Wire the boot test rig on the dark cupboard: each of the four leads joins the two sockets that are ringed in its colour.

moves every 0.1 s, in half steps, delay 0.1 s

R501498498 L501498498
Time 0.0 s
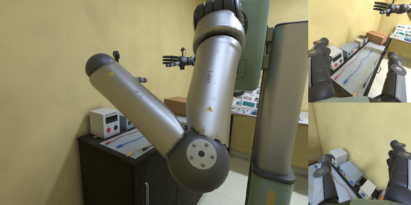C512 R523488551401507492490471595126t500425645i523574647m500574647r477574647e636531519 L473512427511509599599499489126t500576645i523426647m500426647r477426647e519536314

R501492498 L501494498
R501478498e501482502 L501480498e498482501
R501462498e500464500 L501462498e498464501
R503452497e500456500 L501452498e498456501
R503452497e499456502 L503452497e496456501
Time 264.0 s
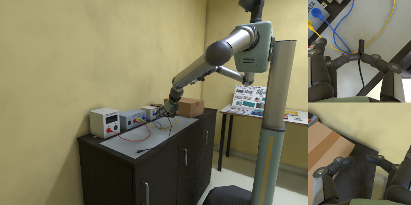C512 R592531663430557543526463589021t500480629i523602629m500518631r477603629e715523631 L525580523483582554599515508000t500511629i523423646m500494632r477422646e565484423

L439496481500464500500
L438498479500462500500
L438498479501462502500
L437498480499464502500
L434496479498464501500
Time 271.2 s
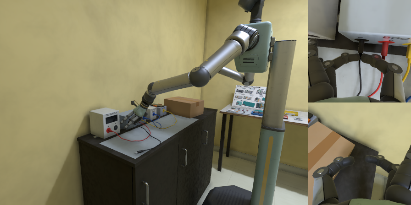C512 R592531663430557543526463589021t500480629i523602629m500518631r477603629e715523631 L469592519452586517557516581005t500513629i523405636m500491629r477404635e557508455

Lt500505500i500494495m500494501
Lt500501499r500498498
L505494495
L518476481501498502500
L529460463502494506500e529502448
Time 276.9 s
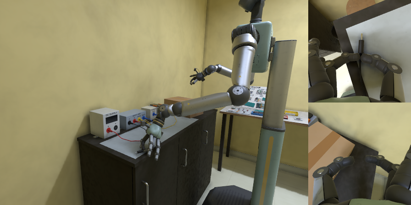C512 R592531664430557543526463589021t500480629i523602629m500518631r477603629e715523631 L490602443455580460451516586000t500511629i523412640m500493631r477412640e598528440

L502476499500502500500t500484489i500507504m500525480r500507503
L502460499500510500500t500487491i500507504m500520485r500507504
L502442501500518500500t500489493i500506503m500513492r500507503
L497428511500528500500t500488492i500504502m500516489r500505502
L488426524500534500500t500486491m500519486r500502501
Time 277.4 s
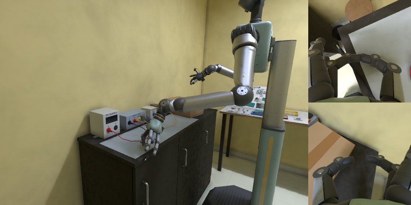C512 R592531663430557543526463589021t500480629i523602629m500518631r477603629e715523631 L490593443453580463458516589000t500510629i523421645m500498629r477421645e602528438

L476444540498536501500t500484489i500501500m500521483
L464468551498536501500t500482487m500524480r500499500e478502512
L459484557500538500500t500481485m500526476e468500513
L461494556499538498500i500502501m500525477r500503501e467500515
L463498556500538500500t500486489i500507503m500521482r500506502e465498516
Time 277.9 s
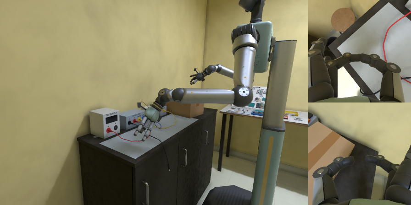C512 R592531664430557543526463589021t500480629i523602629m500518631r477603629e715523631 L483581455443580481490516598000t500509628i523423645m500498629r477422645e601529441

L463498556502538499500t500490492i500507503m500516487r500507503e462496514
L463498556502538499500t500494495i500507503m500510492r500507503e456494514
L462498558500538500500t500498497i500506502m500504496r500507502e452490515
L460500559500538500500t500502499i500503501m500498500r500504501e447486517
L456504560500538500500t500502499i500493497m500497501r500493497
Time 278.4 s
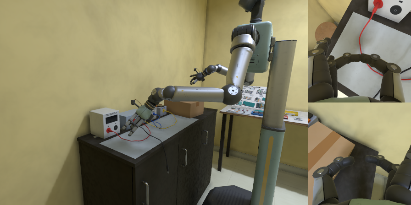C512 R592531663430557543526463589021t500480629i523602629m500518631r477603629e715523631 L472581471441580502526516595000t500510628i523432649m500497628r477432649e590528445

L452520559500536500500i500485494m500498501r500485494
L449536557500536500500t500497498i500482492m500504498r500482492
L458544543500526500500t500489492i500487493m500517487r500486493
L471542529500516500500t500482486i500495497m500525477r500494497
L487526514500508500500t500486490i500506503m500520483r500507503
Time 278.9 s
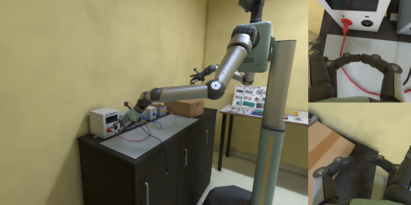C512 R592531664430557543526463589021t500480629i523602629m500518631r477603629e715523631 L459589487445581521555516582000t500510627i523416642m500497627r477416642e573523453

L499506502t500491494m500515488r500507504
Lt500495497i500507503m500510493r500507503
Lt500499499i500507503m500504497r500507503
Lt500502501i500507503m500499500r500507503
L514484492500502500500t500504501i500500501m500496501r500500501
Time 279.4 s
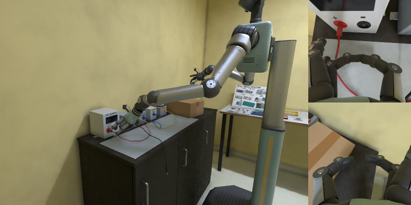C512 R592531663430557543526463589021t500480629i523602629m500518631r477603629e715523631 L457592489446581523558516580000t500510626i523423645m500497627r477423645e571522456

L532464481501504502500t500510502i500487493m500488503r500485493
L551454465502506501500t500514502i500480488m500481503r500483491
L570456454502510501500i500483490r500479486
L581474449501512502500t500507501i500487491m500491501r500484488e565498433
L586496450501514504500t500502500i500491493m500498500r500489491
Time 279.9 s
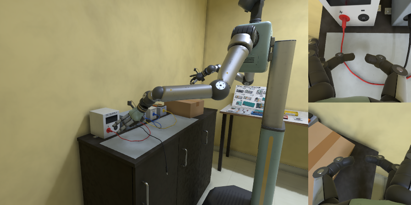C512 R592531663430557543526463589021t500480629i523602629m500518631r477603629e715523631 L467584482446580526561516578024t500522628i523408637m500480631r477408638e580523445

L586508450503514503500i500493494
L586514450502514501500t500499501i500495496m500501500
L584516452502516501500t500498501m500502500
L588516449503516503500
L587516447501514504500
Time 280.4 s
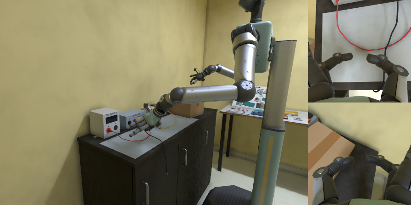C512 R592531663430557543526463589021t500480629i523602629m500518631r477603629e715523631 L490586468448578535570516569027t500523629i523398629m500478631r477398629e601522431

L588518449501514502500t500499500m500501500
L586516450502514501500t500499500
L586516450502512501500
L579516454501510502500t500499500m500501500
L566512461501508502500t500499500
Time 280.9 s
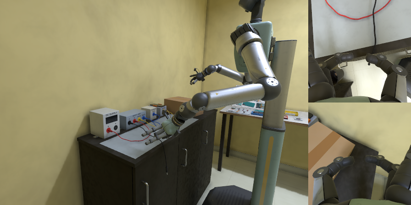C512 R592531663430557543526463589021t500480629i523602629m500518631r477603629e715523631 L514590454451576542578517560024t500522629i523397629m500480631r477398629e621518423

L543508476
L518502491
hold
hold
hold
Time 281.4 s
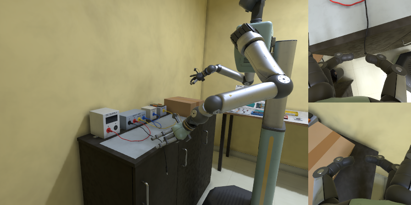C512 R592531663430557543526463589021t500480629i523602629m500518631r477603629e715523631 L523592448452576544580517558023t500521629i523397629m500481631r477398629e628516421

hold
L504520505504490499500
L505544509508480500500
L507552511512474499500e521532538
L508550512512470499500e524532541
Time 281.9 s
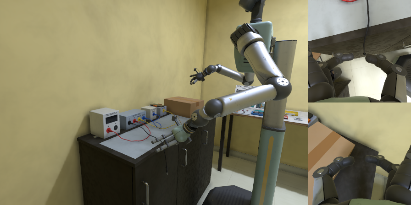C512 R592531663430557543526463589021t500480629i523602629m500518631r477603629e715523631 L523597449449575543576515564023t500521629i523397629m500481631r477398629e629519425

L506546513512468499500
L503548512512468499500
L495546512512468499500
L489546513512468499500
L485538512508474500500
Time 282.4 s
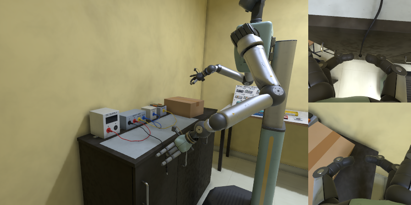C512 R592531664430557543526463589021t500480629i523602629m500518631r477603629e715523631 L523610452439571535554505584023t500521629i523397629m500481631r477398629e634528437

L484528511506482500500
L488520508
L491512505502496499500
L490508503
L492508502
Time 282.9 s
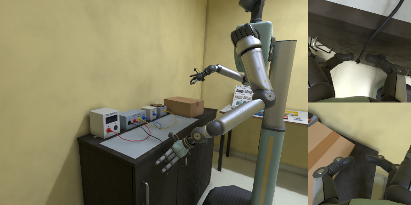C512 R592531664430557543526463589021t500480629i523602629m500518631r477603629e715523631 L519618455435570530541500591023t500521629i523397629m500481631r477398629e632533445

L496506501
hold
hold
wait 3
L499498498
hold
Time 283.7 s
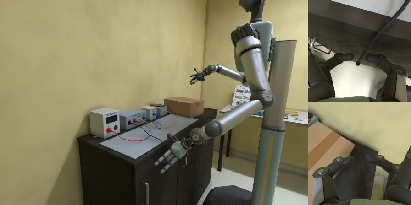C512 R592531664430557543526463589021t500480629i523602629m500518631r477603629e715523631 L518620456435570530541500591023t500521629i523397629m500481631r477398629e630534445

hold
hold
Lt500497500m500504500
Lt500495500m500505500
Lm500505500
Lt500496500m500505500
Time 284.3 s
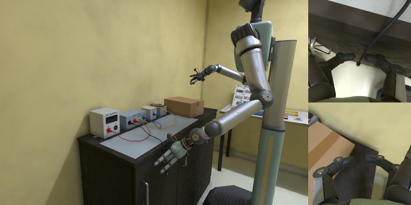C512 R592531664430557543526463589021t500480629i523602629m500518631r477603629e715523631 L517619456435570530541500591015t500518629i523397629m500485631r477398629e630534445

Lt500497500m500505500
Lt500497500m500505500
Lt500496500m500505500
Lt500496499m500505500
Lt500495499m500505500
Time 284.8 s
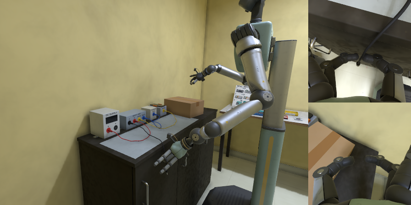C512 R592531664430557543526463589021t500480629i523602629m500518631r477603629e715523631 L517619456435570530541500591005t500514630i523397629m500491631r477398629e630534445

Lt500495500m500505500
Lm500506500
Lt500499499m500502499
Lt500495496i500503502m500509494r500502502
Lt500491494i500506505m500514491r500504504
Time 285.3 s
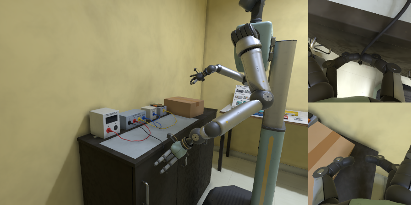C512 R592531664430557543526463589021t500480629i523602629m500518631r477603629e715523631 L517619456435570530541500591001t500512631i523397629m500494632r477398629e630534445

Lt500489493i500506505m500517489r500506505
Li500506505r500506505
L502490499i500506505r500506505
L504466499i500507505m500516490r500506505
L503442497498502501500i500507504r500507505
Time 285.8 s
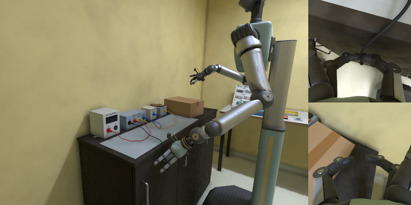C512 R592531664430557543526463589021t500480629i523602629m500518631r477603629e715523631 L518618456435570530541500591000t500511629i523406636m500494631r477405636e630534445

L504424499496508501500i500507504
L500420500494516502500i500507504
L498426499490526503500i500507504r500504502
L497436497488534501500i500507504r500504503
L495446497486536502500i500506503r500505503
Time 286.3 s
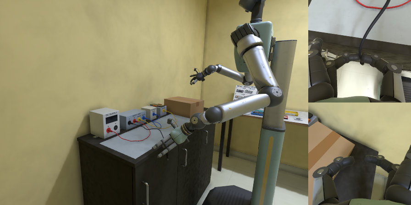C512 R592531664430557543526463589021t500480629i523602629m500518631r477603629e715523631 L517599455438571534554506584000t500511629i523417643m500494631r477413641e634529438

L496448499486536502500r500503501
L496452501486536502500r500499499
L494452500486536502500r500501500
L493454498486536502500r500503502
L489458497486536502500r500504502
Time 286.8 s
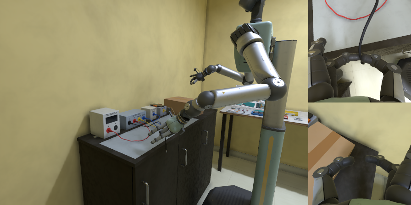C512 R592531664430557543526463589021t500480629i523602629m500518631r477603629e715523631 L516586455451575543578517560000t500511629i523422645m500494631r477416643e625519424

L482462496486534502500
L476466494486534502500
L469470494486536502500r500501500
L464480491486536502500r500501500
L462490492486534502500r500502501
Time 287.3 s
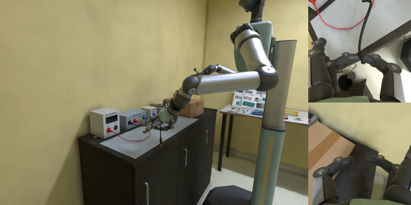C512 R592531663430557543526463589021t500480629i523602629m500518631r477603629e715523631 L509577454464581547593525528000t500511629i523422645m500494631r477420644e609508415

L460494490486536502500
L460498490486536502500
L458500491484536502500r500501500
L458504491484534502500
L458504489486532502500
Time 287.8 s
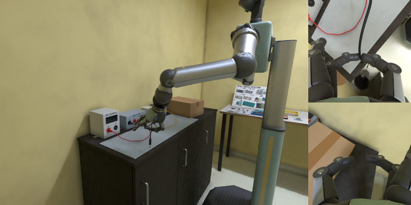C512 R592531663430557543526463589021t500480629i523602629m500518631r477603629e715523631 L498577451479586546596528492000t500511629i523422645m500494631r477422645e586496415

L461502488488526501500
L468500488490522501500
L473502491490520501500
L475504490492516502500
L477504492494514502500
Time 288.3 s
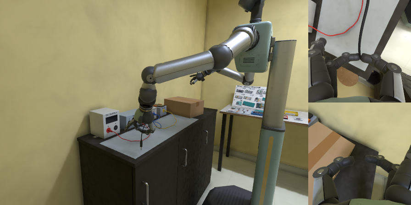C512 R592531663430557543526463589021t500480629i523602629m500518631r477603629e715523631 L488579449488590541591527467000t500511629i523422645m500494631r477422645e566487424

L479504493494514500500
L480498495494512500500
L487496499496508501500
hold
hold
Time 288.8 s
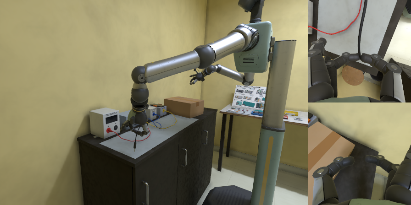C512 R592531663430557543526463589021t500480629i523602629m500518631r477603629e715523631 L482580447492592539586526457000t500511629i523422645m500495631r477422645e554486437

hold
hold
L503496503
L504496505
hold
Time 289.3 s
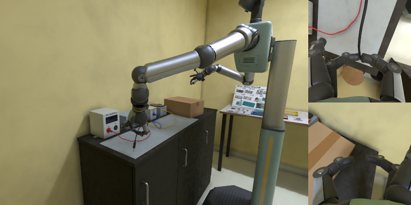C512 R592531663430557543526463589021t500480629i523602629m500518631r477603629e715523631 L482580447492592539586526457000t500511629i523422645m500495631r477422645e554486437

L505496503
hold
hold
hold
L496514509496502501500
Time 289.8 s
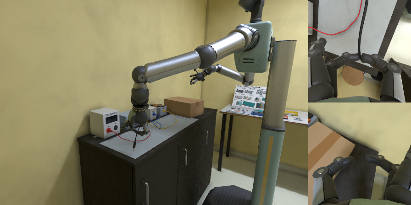C512 R592531663430557543526463589021t500480629i523602629m500518631r477603629e715523631 L482579448492592539586526457000t500511629i523422645m500495631r477422645e554486436

L491532519494504502500
L495540526492506502500
L503540526488508501500
L516542522486508502500
L528540519488508503500
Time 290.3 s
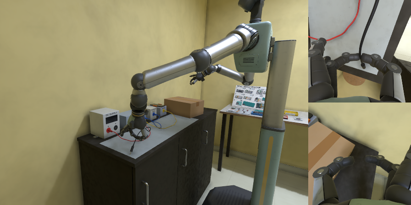C512 R592532664430557543526463589021t500480629i523602629m500518631r477603629e715523631 L482591454493595531583523449000t500511629i523422645m500495631r477422645e553491441

L535538515488508503500
L536536517488508503500
L531532516492506502500
L528528513494504502500
L519516509
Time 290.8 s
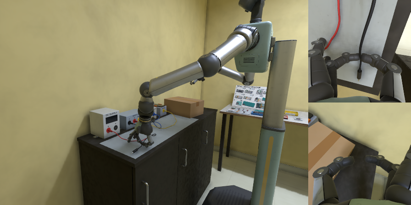C512 R592531663430557543526463589021t500480629i523602629m500518631r477603629e715523631 L490600457493597523580520443000t500511629i523422645m500495631r477422645e560495436

hold
hold
hold
hold
hold
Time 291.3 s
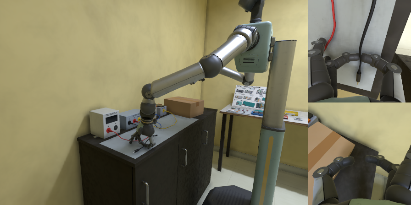C512 R592531663430557543526463589021t500480629i523602629m500518631r477603629e715523631 L491602457493597523579519442000t500511629i523422645m500495631r477422645e561496434

L502498499
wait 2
L502496499t500490494
Lt500494496i500494497m500509493r500493497
Lt500502498i500486492m500497497r500486492
Lt500507499i500483490m500489499r500479487
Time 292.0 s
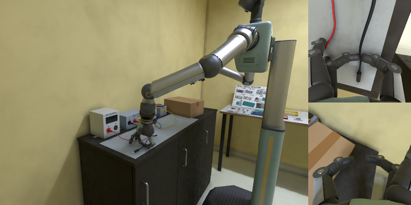C512 R592531663430557543526463589021t500480629i523602629m500518631r477603629e715523631 L491602457493597523579519442000t500511629i523421645m500494631r477421644e561496435

Lt500509500i500484489m500488500r500482487
Li500488491m500490501
Lt500504501i500492494m500496501r500495495
Lt500501500r500497498
hold
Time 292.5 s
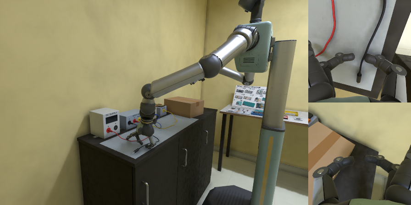C512 R592531663430557543526463589021t500480629i523602629m500518631r477603629e715523631 L491602457493597523579519442020t500519629i523398630m500482630r477398629e561496435

hold
hold
L511496495i500498498
L518494491
L520486490
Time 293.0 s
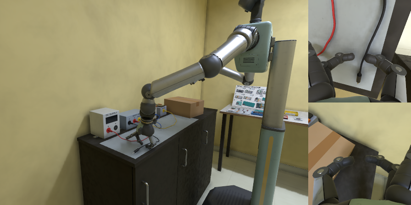C512 R592531663430557543526463589021t500480629i523602629m500518631r477603629e715523631 L491602457493597523579519442020t500519629i523399631m500482631r477397629e561496434

L516474491500502500500
L506458492
L498444494
L493440496
L491446496
